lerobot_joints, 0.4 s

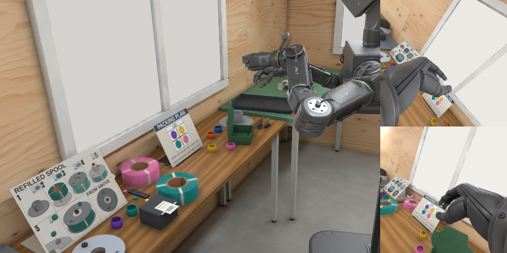R joints -6 48 10 133 52 -40 28, 487 -237 335, 50 49 -71, 81 2 59, 16, tips 12 25 104, 20 54 106, 5 53 105, -8 34 56, -18 33 51. L joints 74 54 -53 140 29 -72 148, 498 92 541, 56 -81 -16, -82 -57 2, 7, tips 13 -25 104, 13 -53 105, 5 -37 63, -8 -34 56, -18 -33 50. Torso joints 727. Base. Camera 323 1538 871, 26 -89 -38, -96 -25 -7
{"right_j1.pos": -6.1, "right_j2.pos": 47.9, "right_j3.pos": 9.6, "right_j4.pos": 132.7, "right_j5.pos": 51.7, "right_j6.pos": -40.2, "right_j7.pos": 28.4, "right_grip.pos": 19, "right_thumb_x.pos": 12.2, "right_thumb_y.pos": 25.2, "right_thumb_z.pos": 104.1, "right_index_x.pos": 19.7, "right_index_y.pos": 53.6, "right_index_z.pos": 105.5, "right_middle_x.pos": 5.4, "right_middle_y.pos": 53.3, "right_middle_z.pos": 105.2, "right_ring_x.pos": -8.5, "right_ring_y.pos": 33.7, "right_ring_z.pos": 55.8, "right_little_x.pos": -18.0, "right_little_y.pos": 32.7, "right_little_z.pos": 50.5, "left_j1.pos": 73.9, "left_j2.pos": 54.1, "left_j3.pos": -53.0, "left_j4.pos": 139.9, "left_j5.pos": 29.3, "left_j6.pos": -72.3, "left_j7.pos": 148.3, "left_grip.pos": 9, "left_thumb_x.pos": 12.8, "left_thumb_y.pos": -25.1, "left_thumb_z.pos": 104.4, "left_index_x.pos": 13.2, "left_index_y.pos": -52.9, "left_index_z.pos": 104.9, "left_middle_x.pos": 5.3, "left_middle_y.pos": -36.8, "left_middle_z.pos": 62.6, "left_ring_x.pos": -8.5, "left_ring_y.pos": -33.8, "left_ring_z.pos": 55.8, "left_little_x.pos": -18.1, "left_little_y.pos": -33.0, "left_little_z.pos": 50.5, "t1.pos": 726.9, "forward.pos": 0.0, "left.pos": 0.0, "turn_left.pos": 0.0}

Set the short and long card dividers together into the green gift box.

{"right_j1.pos": 5.7, "right_j2.pos": 63.8, "right_j3.pos": -22.3, "right_j4.pos": 129.6, "right_j5.pos": 39.7, "right_j6.pos": -32.1, "right_j7.pos": 16.6, "right_grip.pos": 20, "right_thumb_x.pos": 12.3, "right_thumb_y.pos": 25.0, "right_thumb_z.pos": 104.2, "right_index_x.pos": 19.7, "right_index_y.pos": 53.8, "right_index_z.pos": 105.6, "right_middle_x.pos": 5.4, "right_middle_y.pos": 53.4, "right_middle_z.pos": 105.3, "right_ring_x.pos": -8.5, "right_ring_y.pos": 33.6, "right_ring_z.pos": 56.0, "right_little_x.pos": -17.8, "right_little_y.pos": 32.8, "right_little_z.pos": 50.6, "left_j1.pos": 73.9, "left_j2.pos": 54.2, "left_j3.pos": -53.0, "left_j4.pos": 139.9, "left_j5.pos": 29.3, "left_j6.pos": -72.2, "left_j7.pos": 148.3, "left_grip.pos": 9, "left_thumb_x.pos": 12.9, "left_thumb_y.pos": -25.0, "left_thumb_z.pos": 104.4, "left_index_x.pos": 13.1, "left_index_y.pos": -53.3, "left_index_z.pos": 105.0, "left_middle_x.pos": 5.7, "left_middle_y.pos": -36.7, "left_middle_z.pos": 62.2, "left_ring_x.pos": -8.5, "left_ring_y.pos": -33.8, "left_ring_z.pos": 56.0, "left_little_x.pos": -17.8, "left_little_y.pos": -33.0, "left_little_z.pos": 50.8, "t1.pos": 727.0, "forward.pos": 0.0, "left.pos": 0.0, "turn_left.pos": 0.0}
